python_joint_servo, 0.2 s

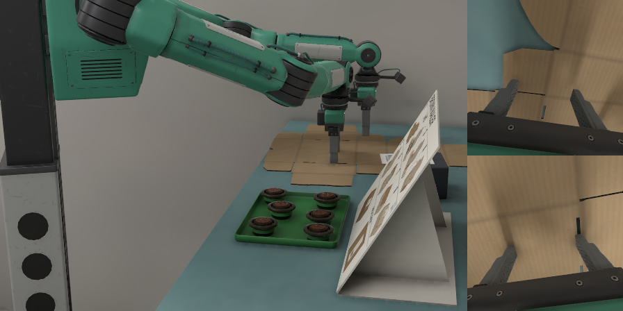R joints 65 -7 -83 52 -116 82 -100, 636 128 895, 1 0 -100, -34 -94 0, 89. L joints 63 21 -59 45 62 -86 -3, 770 268 916, -2 -7 -100, -35 -93 7, 80. Torso joints 765. Base. Camera 37 -1740 1475, 17 94 -29, 98 -18 -2
right.servo_j([1.137, -0.124, -1.449, 0.916, -2.032, 1.436, -1.746])
right.gripper.move(0.089)
left.servo_j([1.105, 0.368, -1.030, 0.785, 1.083, -1.496, -0.045])
left.gripper.move(0.080)
torso.move(0.765)
base.move(0.000, 0.000, 0.000)

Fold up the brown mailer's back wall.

right.servo_j([1.098, -0.034, -1.472, 1.094, -2.048, 1.447, -1.655])
right.gripper.move(0.090)
left.servo_j([1.106, 0.368, -1.030, 0.786, 1.083, -1.498, -0.045])
torso.move(0.764)
